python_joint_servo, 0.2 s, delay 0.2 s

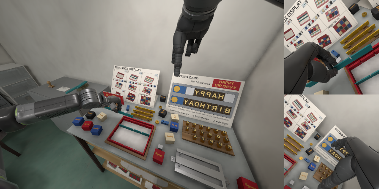R joints 131 15 -75 87 -91 104 -109, 437 -3 439, 0 0 -100, 100 0 0, 96, tips 15 -12 123, 24 105 124, 6 106 125, -10 40 66, -21 39 59. L joints 93 73 -91 121 57 -55 48, 488 289 119, 13 -1 -99, -98 17 -13, 0, tips 15 -39 124, 24 -53 125, 7 -53 125, -10 -42 57, -22 -42 51. Torso joints 255. Base. Head 15 31. Camera 116 25 541, 79 22 -58, 26 -97 -2
right.servo_j([2.280, 0.268, -1.315, 1.514, -1.592, 1.821, -1.897])
right.gripper.move(0.096)
right.move_thumb(0.015, -0.012, 0.123)
right.move_index(0.024, 0.105, 0.124)
right.move_middle(0.006, 0.106, 0.125)
right.move_ring(-0.010, 0.040, 0.066)
right.move_little(-0.021, 0.039, 0.059)
left.servo_j([1.625, 1.282, -1.592, 2.109, 0.990, -0.962, 0.838])
left.gripper.move(0.000)
left.move_thumb(0.015, -0.039, 0.124)
left.move_index(0.024, -0.053, 0.125)
left.move_middle(0.007, -0.053, 0.125)
left.move_ring(-0.010, -0.042, 0.057)
left.move_little(-0.022, -0.042, 0.051)
torso.move(0.255)
base.move(0.000, 0.000, 0.000)
head.move(0.259, 0.544)

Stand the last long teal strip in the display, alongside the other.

right.move_index(0.023, 0.106, 0.124)
right.move_ring(-0.010, 0.040, 0.067)
right.move_little(-0.021, 0.039, 0.060)
left.servo_j([1.595, 1.191, -1.573, 2.351, 0.891, -1.188, 1.117])
left.move_thumb(0.016, -0.049, 0.121)
left.move_index(0.023, -0.049, 0.124)
left.move_middle(0.006, -0.048, 0.123)
left.move_little(-0.021, -0.042, 0.051)
